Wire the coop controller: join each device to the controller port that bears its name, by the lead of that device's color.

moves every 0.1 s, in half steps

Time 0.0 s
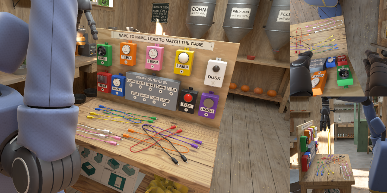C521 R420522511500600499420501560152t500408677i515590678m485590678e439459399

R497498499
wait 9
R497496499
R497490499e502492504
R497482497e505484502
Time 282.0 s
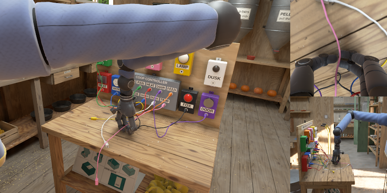C521 R485631460505600505439500579001t500485659i515508660m485509660e543498383

Rt500505500
Rt500501499i500498499m500498499
Rt500506496i500494497m500494497
Rt500512491i500489493m500489493
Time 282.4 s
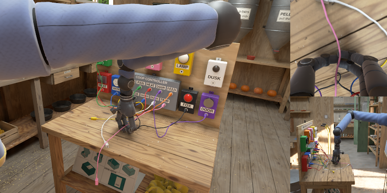C521 R485631460505600505439500579000t500490658i515505659m485505659e543498383

Rt500517488i500486491m500486491
Rt500510493i500492495m500492495
R497496499t500505497i500496498m500496498
Rt500501500i500499500m500499500
Rt500499501i500501501m500502501
R496496500t500497501i500503501m500504501
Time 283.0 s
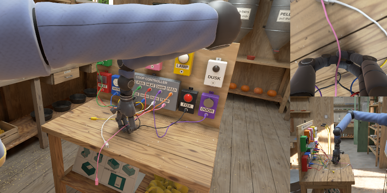C521 R485631460505600505439500579000t500493657i515504659m485504659e543498382

Rt500497501i500503501m500503501
R497492499
R499484498498496501500t500499500
R498470496498492501500t500507496i500495497m500495497
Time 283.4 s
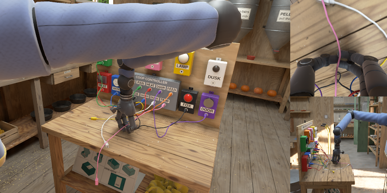C521 R485630460505600504438500579000t500490657i515506659m485506659e543497382

R497458493498490501500t500513491i500487493m500487493
R498444486496488502500t500516489i500485491m500484491e501464482
R498430477496486502500t500514491
R497442479496488502500i500488493m500488493
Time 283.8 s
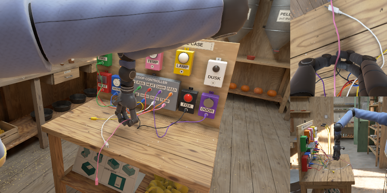C521 R485617457504600503431500572000t500494655i515502657m485502657e544489377

R498472490
R499494498498498501500m500488493
R498498501i500488493
hold
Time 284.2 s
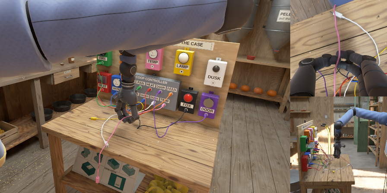C521 R485614456503600502429501570000t500494655i515502658m485502658e544487376

hold
Rt500514491i500488493
R497498499
hold
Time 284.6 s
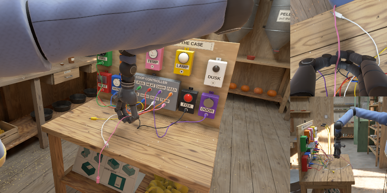C521 R485614456503600502429501570000t500494655i515502658m485502658e544487376

Rm500487493
Ri500487492
Rm500487492
hold
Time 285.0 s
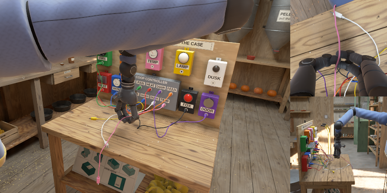C521 R485614456503600502429501570000t500494656i515502658m485502658e544487376

hold
hold
hold
hold
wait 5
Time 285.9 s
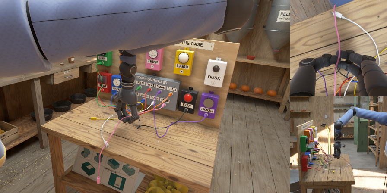C521 R485614456503600502429501570000t500494656i515502658m485502658e544487376

hold
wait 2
R498488490500498500500
R498478481498494501500
R500468471498490501500
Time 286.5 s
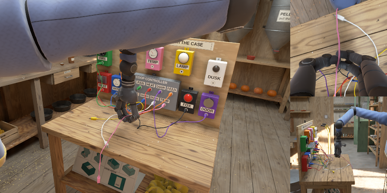C521 R485611453502600501427501568000t500494656i515502658m485502658e545486374

R502460464496488502500
R503450453496486502500e507470453
R505444447495484502500
R508444444495484502500e508464439
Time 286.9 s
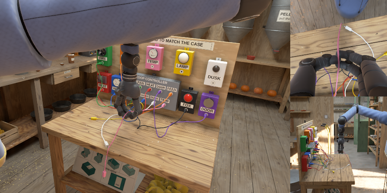C521 R487601442501600499419501559000t500494656i515502658m485502658e546480363

R511446442495482502500e501448438
R515446441495482502500e499452435
R515448441495484502500e504472430
R519450439495484502500e506486430
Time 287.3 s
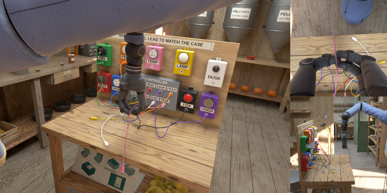C521 R491590429499600496412501548000t500494656i515502658m485502658e547470348

R523452439493482503500e507490427
R525454438493482503500t500515490e502482427
R523452433495482502500i500486491m500486491e493464424
R518448426496484500500e494468422
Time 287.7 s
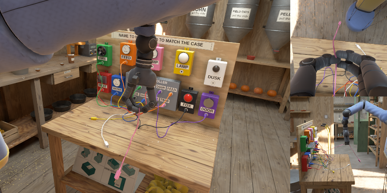C521 R499581420496600491406499535000t500494658i515501659m485502660e547465334

R512448420497486499500t500516488e496490423
R508452420499492498500t500517487
R495500518505504498500 B500500500
R493530558
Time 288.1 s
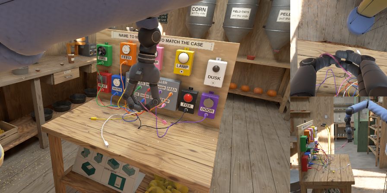C521 R500578413495599490405499532000t500495657i515501659m485501659e546463326

hold
hold
hold
hold
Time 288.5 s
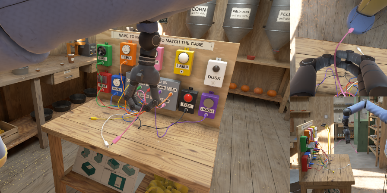C521 R501579417496599489405499532000t500495657i515501659m485501659e546463330

hold
hold
hold
hold
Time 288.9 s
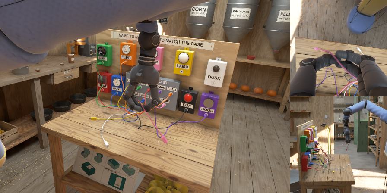C521 R500579417496599490405499532000t500495657i515501659m485501659e546463331

hold
hold
hold
hold
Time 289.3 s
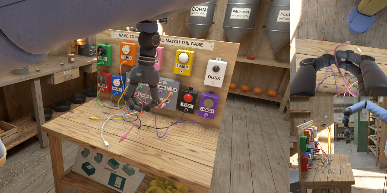C521 R500579416496599490405499532000t500495657i515501659m485501659e546463330

hold
hold
hold
hold
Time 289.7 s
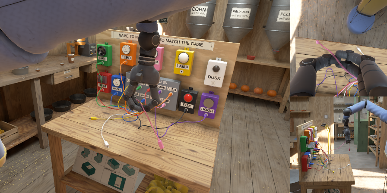C521 R500579417496599490405499532000t500495657i515501659m485501659e546463331

hold
hold
hold
hold
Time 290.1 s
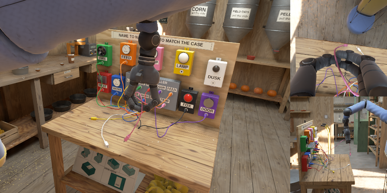C521 R500579416496599490405499532000t500495657i515501659m485501659e546463331

hold
hold
hold
hold
